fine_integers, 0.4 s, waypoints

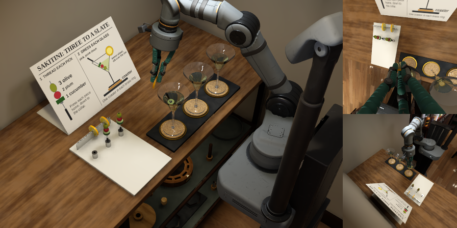R 528 19 268, 7 24 -97, 80 -60 -10, 12. Camera -268 945 1369, 42 -54 -73, -78 -62 1
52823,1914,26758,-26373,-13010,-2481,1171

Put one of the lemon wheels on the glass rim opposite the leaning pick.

47982,-6441,26758,-27100,-8402,-1402,950
